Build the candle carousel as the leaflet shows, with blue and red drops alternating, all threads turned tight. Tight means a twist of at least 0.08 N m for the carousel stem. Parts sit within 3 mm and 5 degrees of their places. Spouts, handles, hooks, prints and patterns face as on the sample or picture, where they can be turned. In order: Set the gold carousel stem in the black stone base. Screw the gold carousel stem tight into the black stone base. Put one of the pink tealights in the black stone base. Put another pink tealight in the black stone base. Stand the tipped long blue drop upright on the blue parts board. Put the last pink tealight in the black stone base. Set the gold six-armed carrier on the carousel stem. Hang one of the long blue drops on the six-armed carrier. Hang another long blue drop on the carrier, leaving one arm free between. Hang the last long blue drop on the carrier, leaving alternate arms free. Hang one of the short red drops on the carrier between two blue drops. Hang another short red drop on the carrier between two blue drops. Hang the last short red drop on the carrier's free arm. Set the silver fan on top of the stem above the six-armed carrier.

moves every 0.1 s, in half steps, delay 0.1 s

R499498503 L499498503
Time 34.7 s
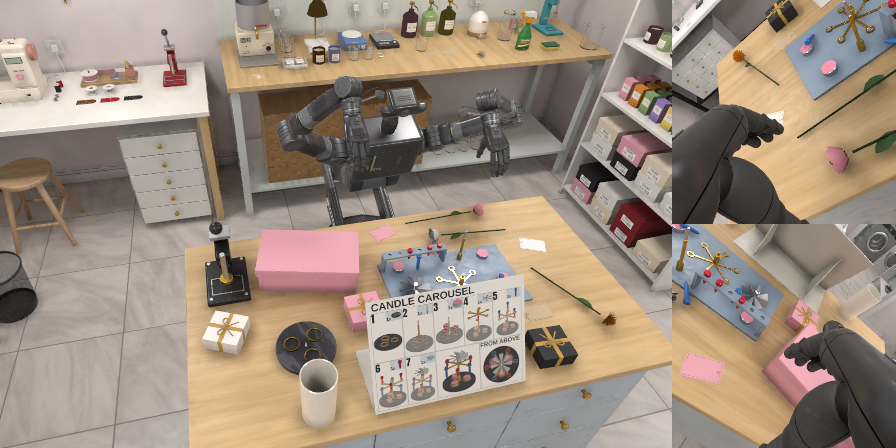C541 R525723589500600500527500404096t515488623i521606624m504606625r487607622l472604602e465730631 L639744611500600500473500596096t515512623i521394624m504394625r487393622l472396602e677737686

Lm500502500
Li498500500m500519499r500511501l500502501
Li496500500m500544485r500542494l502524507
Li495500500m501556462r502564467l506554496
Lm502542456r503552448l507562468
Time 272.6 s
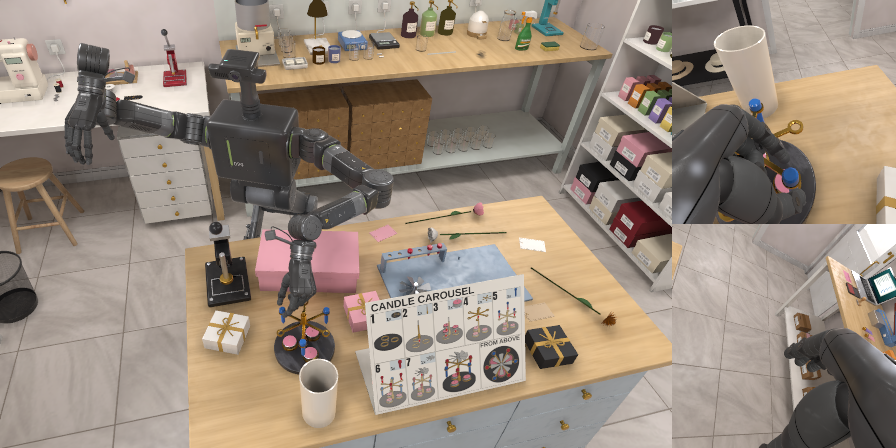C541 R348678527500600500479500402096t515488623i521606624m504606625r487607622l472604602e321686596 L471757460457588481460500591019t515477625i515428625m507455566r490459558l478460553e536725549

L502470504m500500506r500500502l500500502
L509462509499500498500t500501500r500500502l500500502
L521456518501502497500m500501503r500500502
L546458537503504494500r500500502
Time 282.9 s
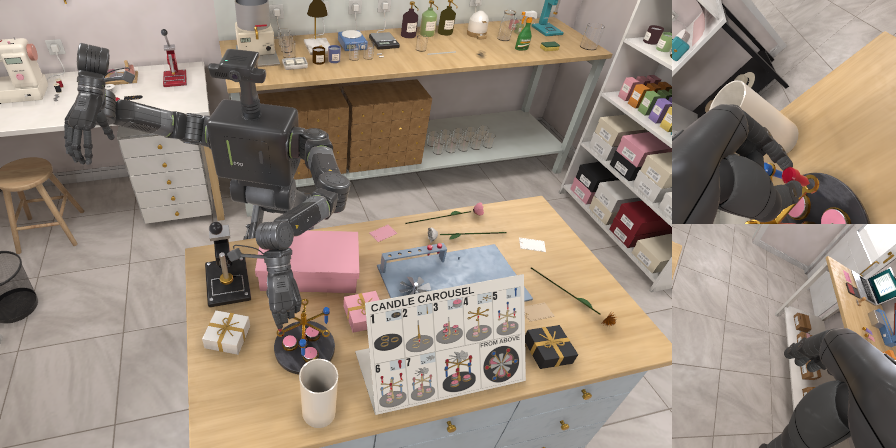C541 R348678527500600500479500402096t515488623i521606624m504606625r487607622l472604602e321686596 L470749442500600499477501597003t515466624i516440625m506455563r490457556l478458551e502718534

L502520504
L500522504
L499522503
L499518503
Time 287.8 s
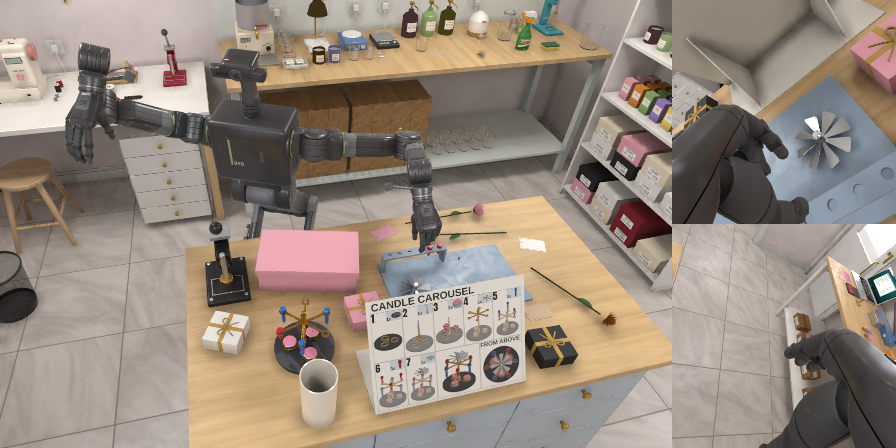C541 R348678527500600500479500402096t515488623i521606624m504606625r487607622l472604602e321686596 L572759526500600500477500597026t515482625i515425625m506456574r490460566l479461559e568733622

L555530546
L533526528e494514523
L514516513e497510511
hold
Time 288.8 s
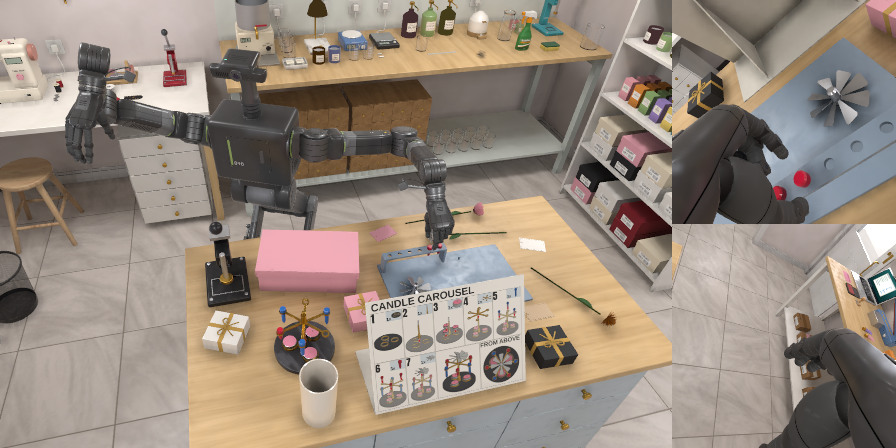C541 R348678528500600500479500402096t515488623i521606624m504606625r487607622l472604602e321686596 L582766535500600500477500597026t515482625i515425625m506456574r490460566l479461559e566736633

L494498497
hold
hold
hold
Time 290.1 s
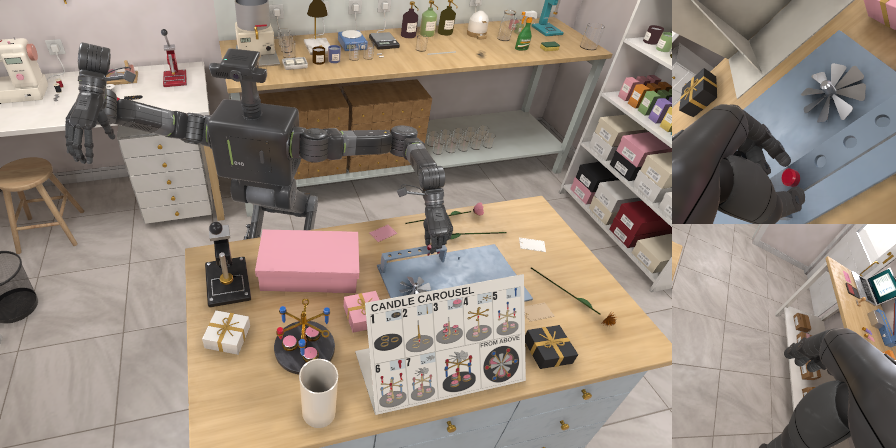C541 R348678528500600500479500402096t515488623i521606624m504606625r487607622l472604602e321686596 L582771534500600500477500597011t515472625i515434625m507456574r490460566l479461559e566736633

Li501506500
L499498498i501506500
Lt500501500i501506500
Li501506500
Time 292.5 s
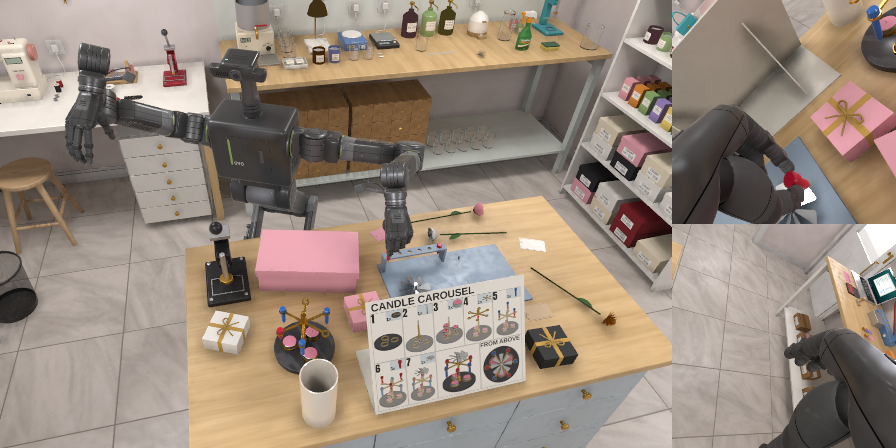C541 R348678527500600500479500402096t515488623i521606624m504606625r487607622l472604602e321686596 L543748504500600500490500600006t515471624i516443626m507456565r490458558l478459552e567728596

L413478428500510500500
L416478426498510501500
L417480424497508499500
L421482422499508498500e446478413
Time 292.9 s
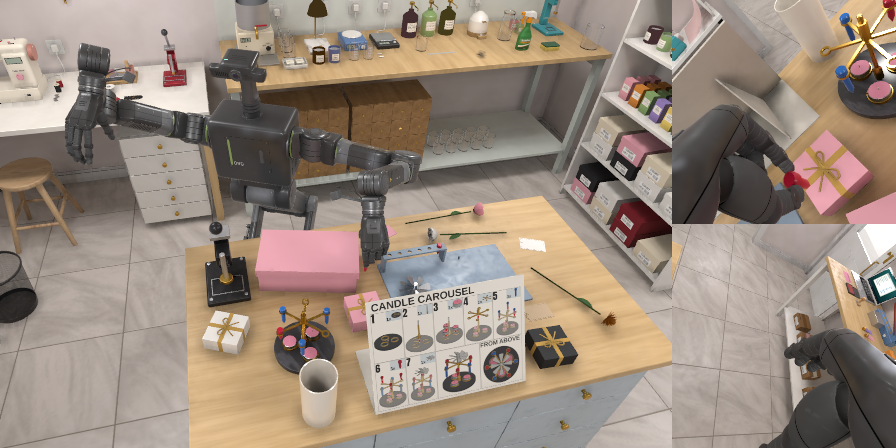C541 R348678527500600500479500402096t515488623i521606624m504606625r487607622l472604602e321686596 L525744488500600500498500600006t515471624i516443626m507456565r490458558l478459552e559725577

L423482418500508500500e440476416
L427484416498510501500t500491498i501508498
L430492413497510499500t500490497i501509497m500499499
L434494408497508499500t500488497i502511496r499499499l500499499
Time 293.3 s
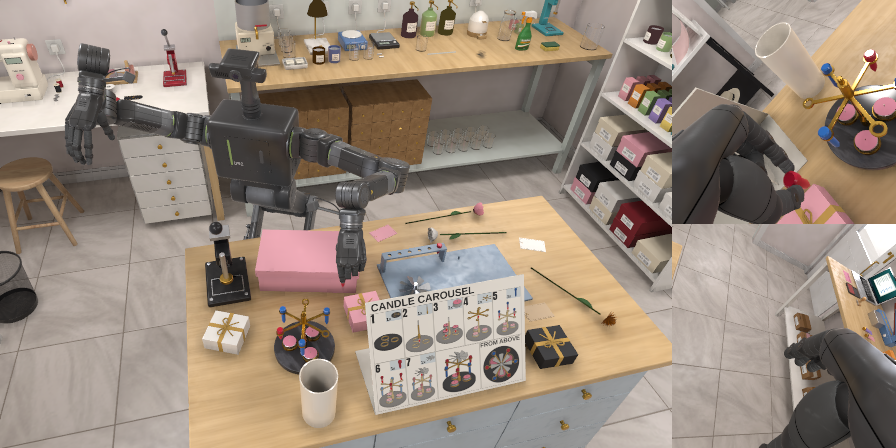C541 R348679527500600500479500402096t515488623i521606624m504606625r487607622l472604602e321686595 L509741471500600501504499600006t515470624i516443626m507456565r490458558l478459552e547721559

L444504405498508501500t501487496i502512495m500499498
L465516408498508501500t501486496i502513495
L486528413497506499500i502514495r500499499
L506532434497504499500
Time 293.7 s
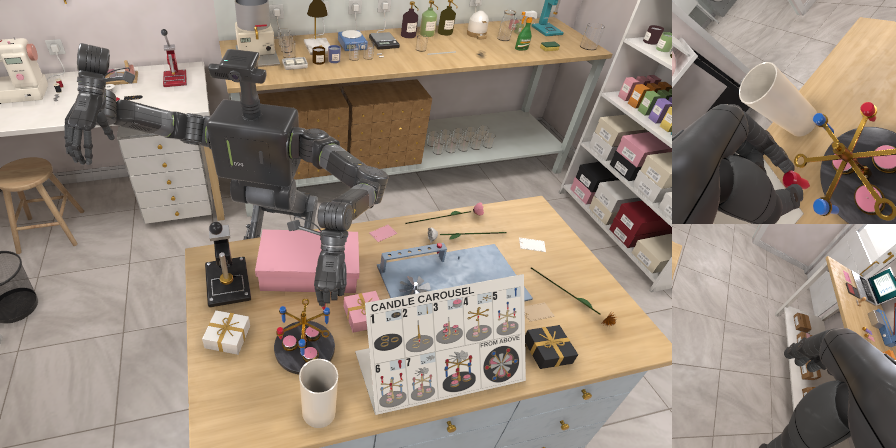C541 R348678527500600500479500402096t515488623i521606624m504606625r487607622l472604602e321686596 L497742451499600501510499599005t515469624i516443626m507455563r490457557l478458551e528719544

L517526459
L518514484
Lt501488497i502512496
Lt501492498i501507498
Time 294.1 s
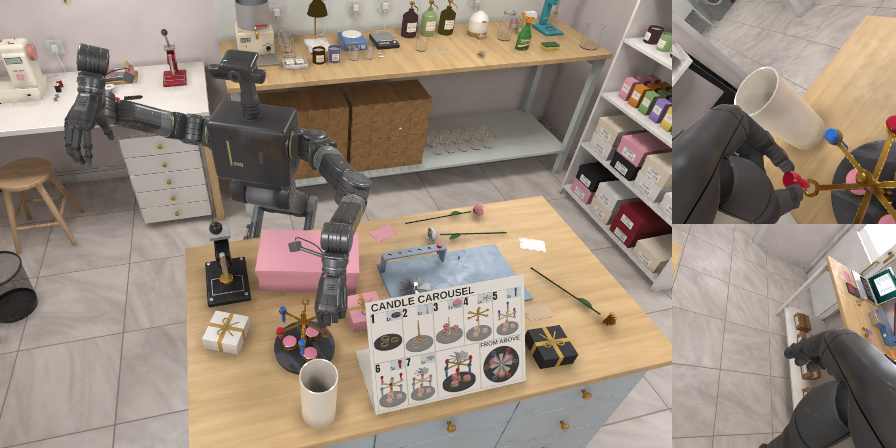C541 R348678527500600500479500402096t515488623i521606624m504606625r487607622l472604602e321686596 L499748441500600500512500599005t515469624i516443626m507455563r490457556l478458551e518719539

Lt501494498i501506498m500500501r500501500
Lr500501501l501500501
Lm500501502l501501501
hold
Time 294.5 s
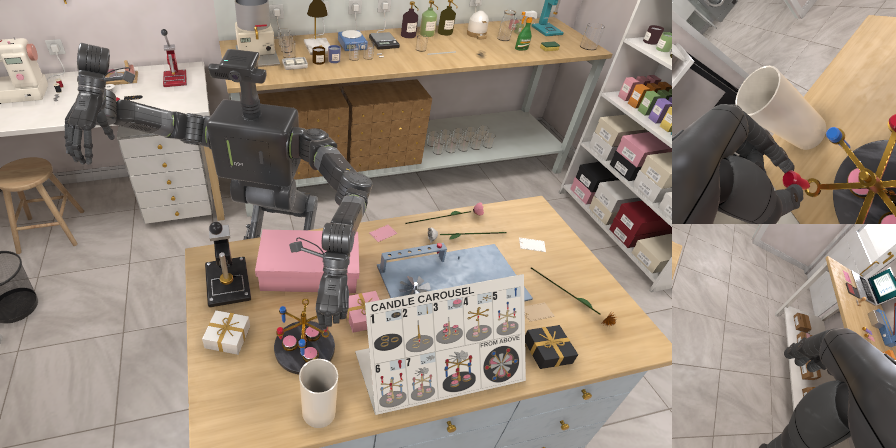C541 R348678527500600500479500402096t515488623i521606624m504606625r487607622l472604602e321686596 L499748441500600500512500599006t515470624i516442626m507455563r490457557l478458551e518720539

L500496504
L501496506
hold
hold
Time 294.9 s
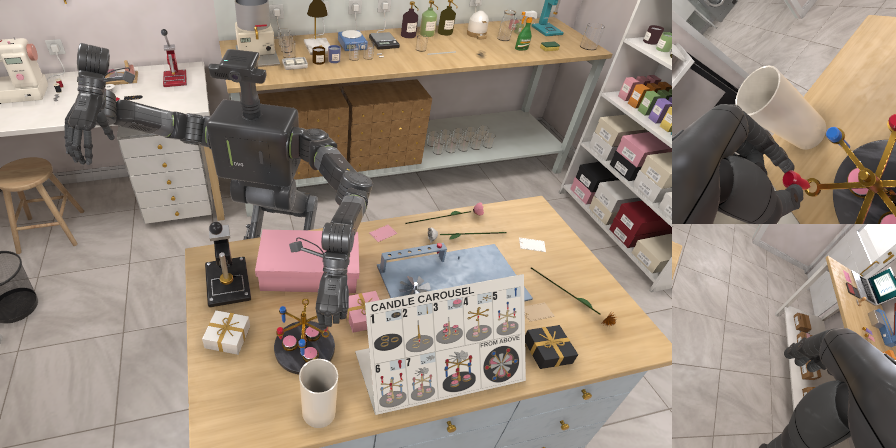C541 R348678527500600500479500402096t515488623i521606624m504606625r487607622l472604602e321686596 L499748441500600500512500599006t515470624i516442626m507456565r490458557l479459552e519720539

hold
L498498501499500498500
L498500501496500497500
L498506501
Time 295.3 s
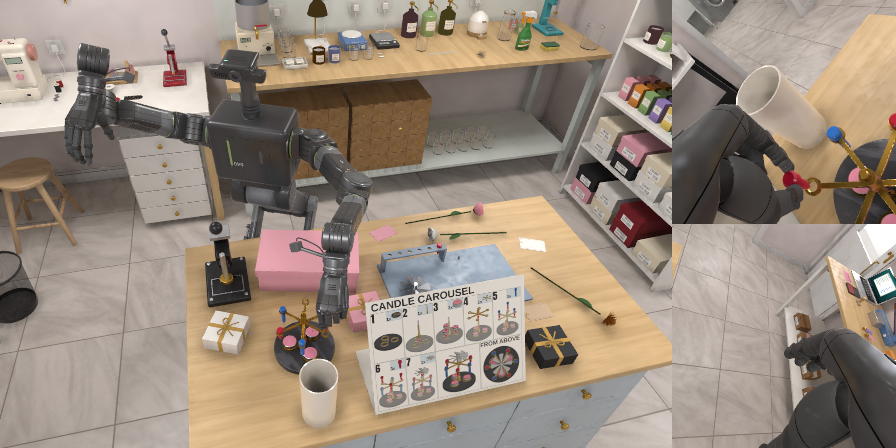C541 R348678527500600500479500402096t515488623i521606624m504606625r487607622l472604602e321686596 L499748441501600499512501599006t515470624i516442626m507456565r490458557l479459552e519720539

L501512502
L501516502
L499518503e506502503
L499522503e506506503
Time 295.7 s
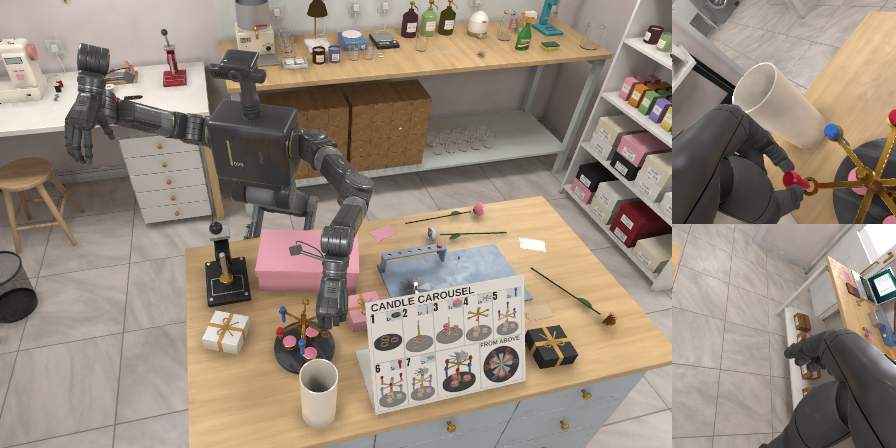C541 R348678527500600500479500402096t515488623i521606624m504606625r487607622l472604602e321686596 L499751441501600498512502599006t515470624i516442626m507456565r490458557l479459552e520721539

L499522503
L499520503
L499514503
L499510503
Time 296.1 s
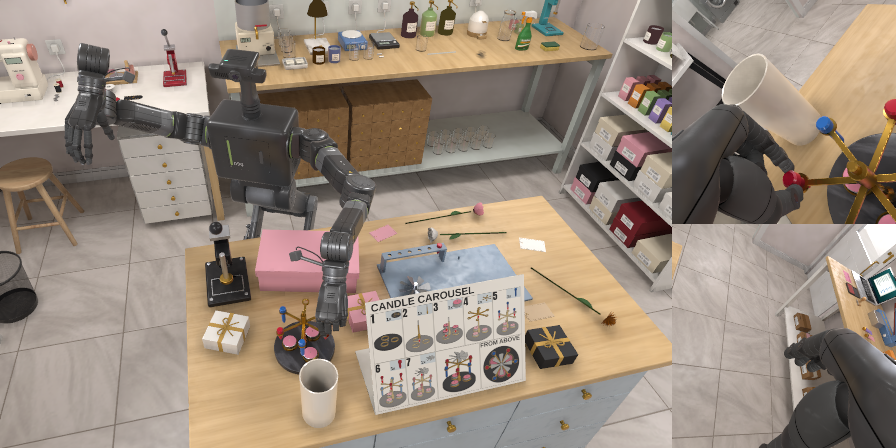C541 R348678527500600500479500402096t515488623i521606624m504606625r487607622l472604602e321686596 L499756441501600498512502599006t515470624i516442626m507456565r490458557l479459552e521723540

L499510503
hold
L502500504
hold
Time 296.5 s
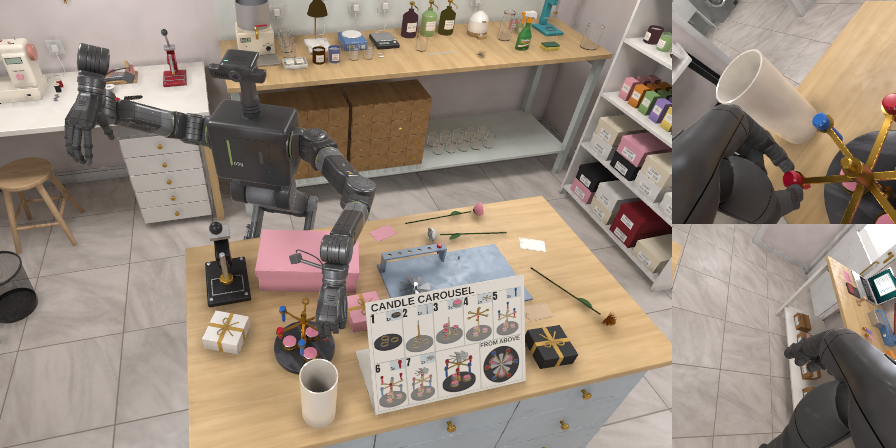C541 R348678527500600500479500402096t515488623i521606624m504606625r487607622l472604602e321686596 L499758441501600498512502599006t515470624i516442626m507456565r490458557l479459552e522724540

hold
hold
L499498503500498500500t500497499i500503499
Lt499500500i500501500
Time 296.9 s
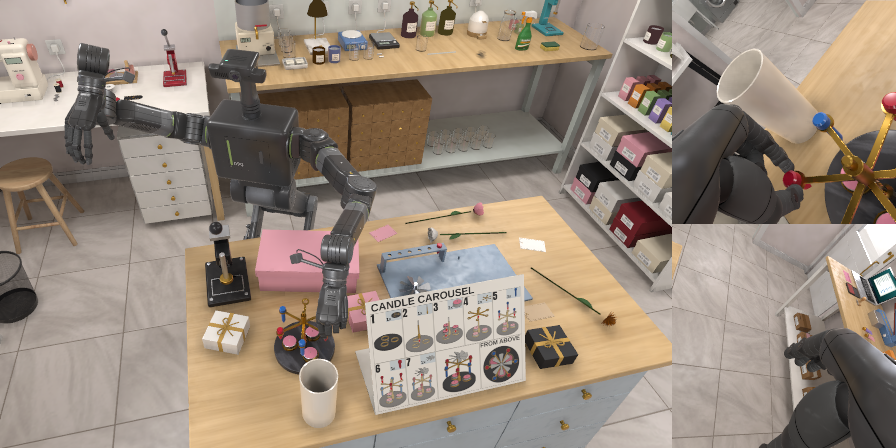C541 R348678527500600500479500402096t515488623i521606624m504606625r487607622l472604602e321686596 L500758441501600498512502599006t515470624i516442626m507456565r490458557l479459552e522724540

Lt500501500i500499500
Lt500502500i500498500
Li500498500
Lt500503500i499497500
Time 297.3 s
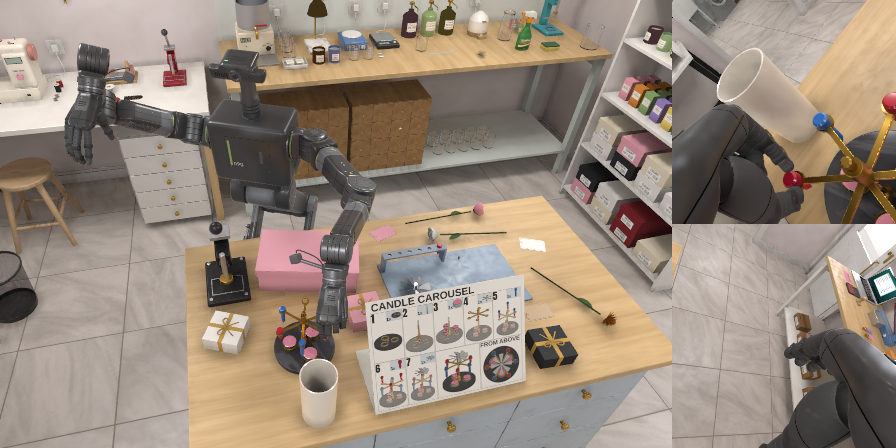C541 R348678527500600500479500402096t515488623i521606624m504606625r487607622l472604602e321686596 L499758441501600498511502599008t515472624i516441626m507456565r490458557l479459552e522724540

Lt500508500i499489499m500501503r500501502l500501502
L499494503t500513500i499484499m500501505r500502504l500501504
L499486503t501510501m500500504r500503504l500501503
L499478503t500504500i500493500m499499504r500501505
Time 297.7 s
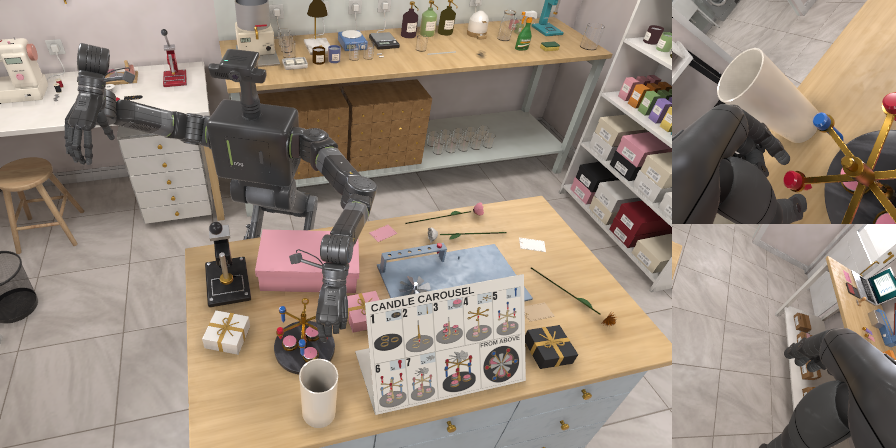C541 R348678527500600500479500402096t515488623i521606624m504606625r487607622l472604602e321686596 L500758441501600498511502599024t515481624i515428625m507457568r490459560l478460555e522724540

L499474503t500499500m499500505r500500504l500500502
L497472504t500498500
L490470516r500500502
L484466533500498500500l500500502
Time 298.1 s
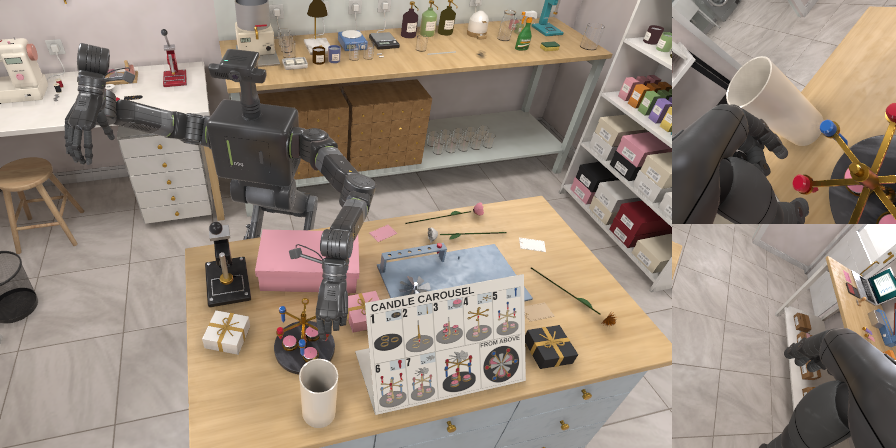C541 R348678527500600500479500402096t515488623i521606624m504606625r487607622l472604602e321686596 L499753441501600498511502599027t515482624i515424625m506457574r490460565l478460557e521722540

L493464560500496500500r500500501
L507464582500496500500
L529472595500494500500l501500501e586496561
L546482596500492500500
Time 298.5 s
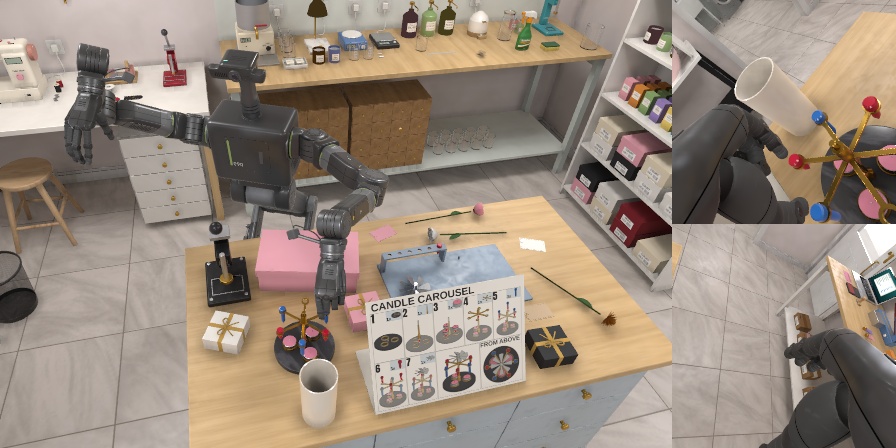C541 R348678527500600500479500402096t515488623i521606624m504606625r487607622l472604602e321686596 L499746454501600498509502600026t515482624i515424625m506457574r490460566l478460559e531721546

L560494593503492501500
L566498587503492501500
L569504584501492502500
L572506582501492502500
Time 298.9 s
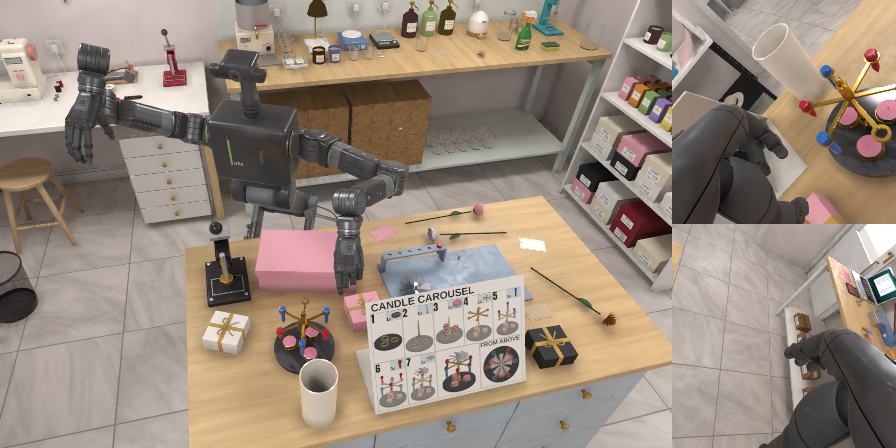C541 R348678527500600500479500402096t515488623i521606624m504606625r487607622l472604602e321686596 L511745472501600498502502600026t515482624i515424625m506457574r490460566l479460559e548722560

L573508579503494501500
L575508578503494501500
L577510577502492499500
L576512576502492499500
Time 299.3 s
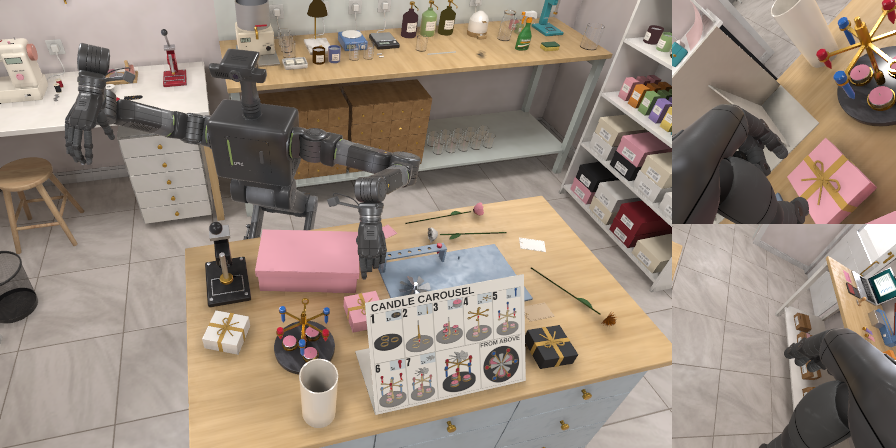C541 R348678527500600500479500402096t515488623i521606624m504606625r487607622l472604602e321686596 L527748489501600498497502600026t515482624i515424625m506457574r490460566l479460559e560726577

L578514572503492501500
L583514567501492502500
L583512563500492500500
L583514565502492499500e515514580
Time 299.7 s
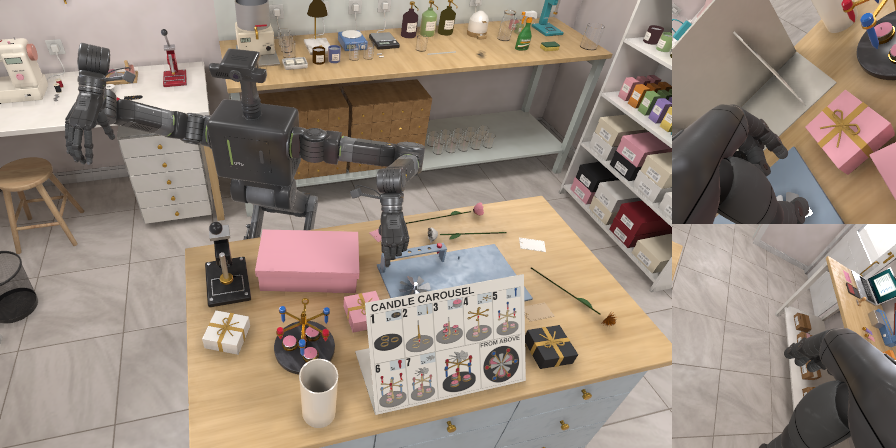C541 R348678527500600500479500402096t515488623i521606624m504606625r487607622l472604602e321686596 L544751503500600499491501600026t515482624i515424625m506457574r490460566l479460559e566728596

L583516563502492499500
L582516561501492502500
L584516562500492500500
L583518563500494500500
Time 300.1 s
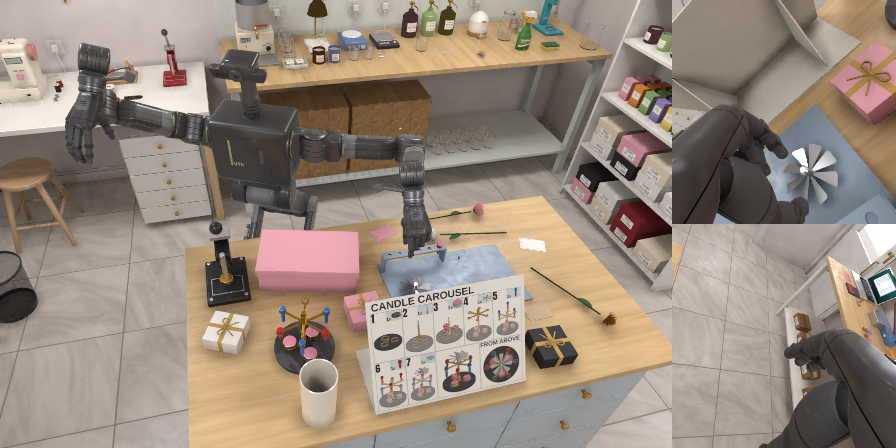C541 R348678527500600500479500402096t515488623i521606624m504606625r487607622l472604602e321686596 L562754516500600499485501599026t515482624i515424625m506457574r490460566l479460559e569730612

L583520563502494499500e495514564
L582522561502492499500e493516556
L578526559502492499500e492514549
L573528552500492500500e491514543
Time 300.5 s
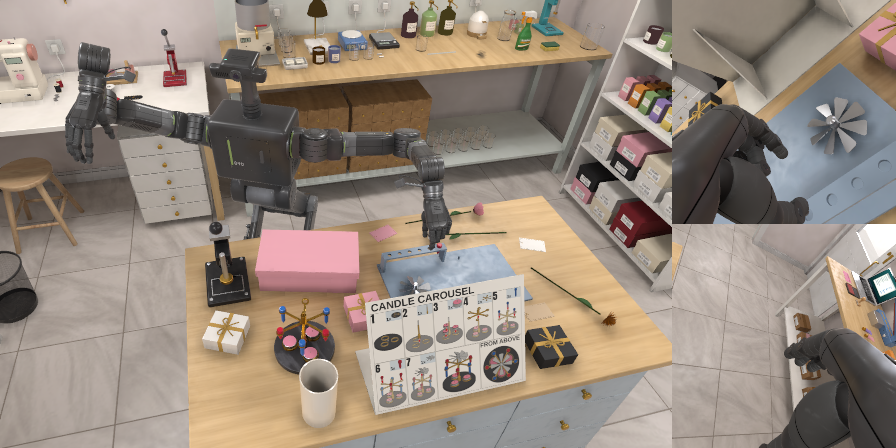C541 R348678528500600500479500402096t515488623i521606624m504606625r487607622l472604602e321686596 L580759529500600500480500598026t515482624i515424625m506457574r490460566l479460559e568733626

L552526538e493510531
L531524524502498499500
L512512510
hold
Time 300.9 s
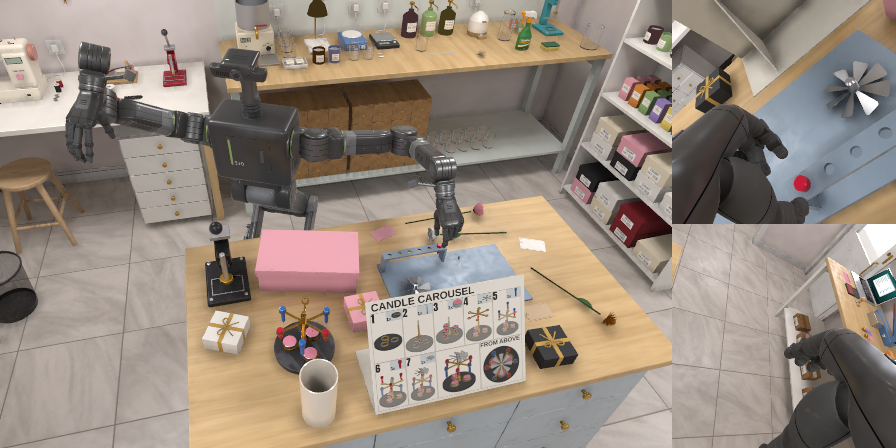C541 R348678528500600500479500402096t515488623i521606624m504606625r487607622l472604602e321686596 L590765537500600500478500597026t515482624i515424625m506457574r490460566l479460559e566735633

hold
L497498499
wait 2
L497498499
L495498496
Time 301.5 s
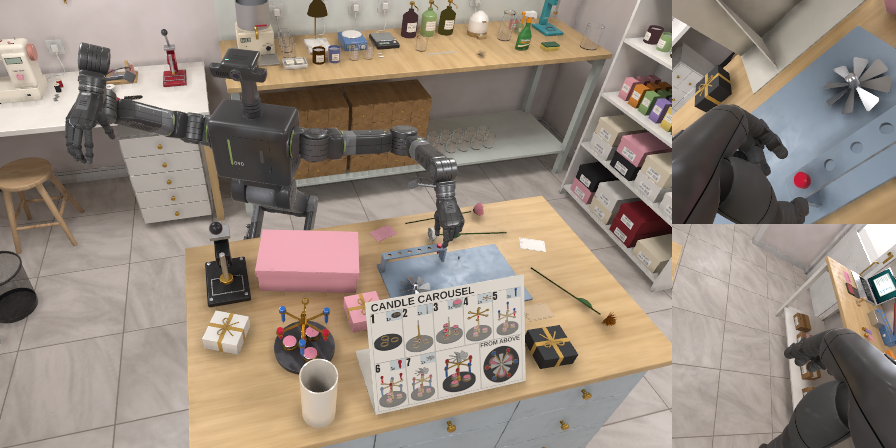C541 R348678528500600500479500402096t515488623i521606624m504606625r487607622l472604602e321686596 L590765537500600500478500597026t515482624i515424625m506457574r490460566l479460559e566735633

hold
hold
hold
L500510500t500497500i500502500
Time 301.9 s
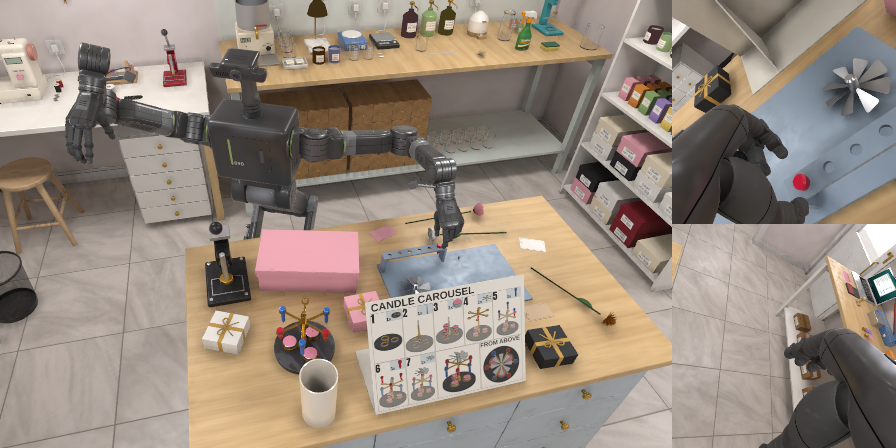C541 R348678528500600500479500402096t515488623i521606624m504606625r487607622l472604602e321686596 L590765536500600500478500597026t515482624i515424625m506457574r490460566l479460559e566735633

L500522500t500495500i500505500
L500526500t500495500
L497520499t500495500i500505500
L497512499t500496500i500505500
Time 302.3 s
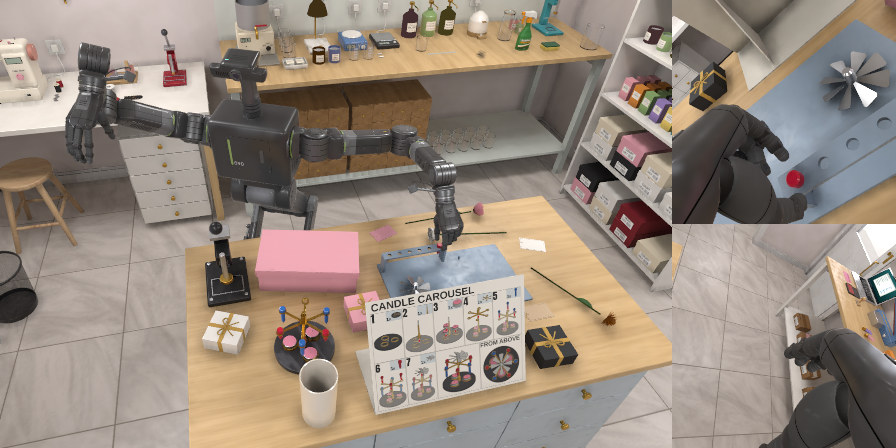C541 R348678528500600500479500402096t515488623i521606624m504606625r487607622l472604602e321686596 L590770536500600500478500597020t515478624i515428625m506457574r490460566l479460559e566735633

Lt500496500
Lt500496500i500505500
Lt500496500i500505500
Lt500495500i500505500
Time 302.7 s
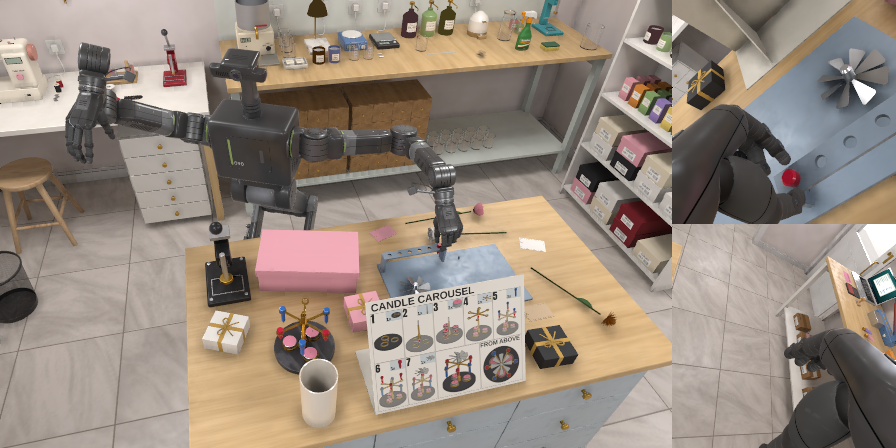C541 R348678528500600500479500402096t515488623i521606624m504606625r487607622l472604602e321686596 L590771536500600500478500597013t515473625i515433625m506457574r490460566l479460559e566735634

Lt500495500i500505500
Lt500495500i500505500
Lt500495500i500505500
Lt500495500i501506500
